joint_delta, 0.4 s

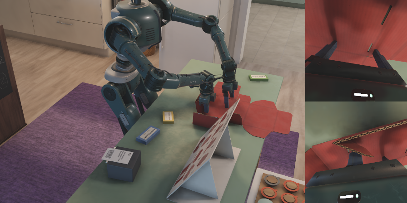R joints 67 32 -91 90 73 -68 59, 473 -101 806, 5 16 -99, -1 99 16, 0. L joints 82 10 -115 64 86 -58 59, 555 60 796, 15 0 -99, 0 100 0, 110. Torso joints 412. Base. Camera 842 -1604 1812, -35 77 -53, 91 42 0

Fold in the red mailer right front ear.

R494506503509500513507500 L484494496485500510487501 T499 B500500500
